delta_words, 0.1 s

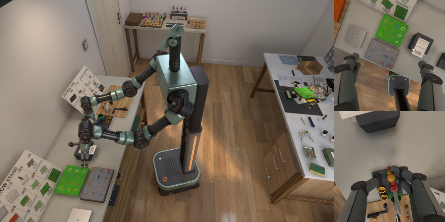R -585 1245 958, -9 99 -4, -95 -8 31, 4, tips 0 -11 145, 12 11 146, -12 9 146. L -482 1060 588, -29 96 -7, -24 0 97, 126, tips 0 75 145, 12 -74 147, -12 -74 147. Base. Camera 1384, 0 75 66, 100 0 0

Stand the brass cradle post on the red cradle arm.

R down 1 close 1t500499500i500501500m500501500 L right 0 tipaway 0 B500500500
